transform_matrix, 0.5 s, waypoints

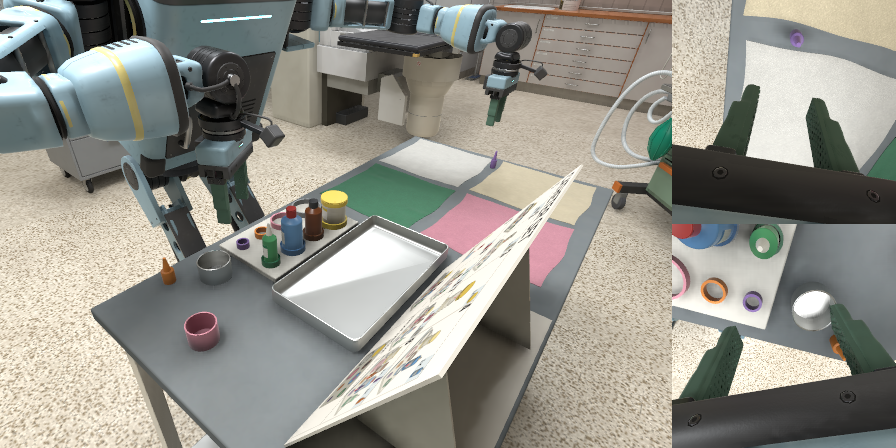R 347 -199 136, 0 0 -100, 50 -86 0, 73. L 514 576 135, 0 0 -100, -1 -100 0, 40. Base. Camera 837 -552 472, -51 67 -54, 78 62 3
right matrix: 0.864 0.504 0.000 0.347 0.504 -0.864 -0.005 -0.199 -0.002 0.004 -1.000 0.136; gripper: 0.073
left matrix: 1.000 -0.006 0.004 0.514 -0.006 -1.000 -0.002 0.576 0.004 0.002 -1.000 0.135; gripper: 0.040
base: 0.000 0.000 0.000

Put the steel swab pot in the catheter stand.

right matrix: 0.989 0.151 -0.001 0.333 0.151 -0.988 -0.007 -0.245 -0.002 0.007 -1.000 0.109
left matrix: 1.000 0.001 -0.001 0.514 0.001 -1.000 0.001 0.576 -0.001 -0.001 -1.000 0.136
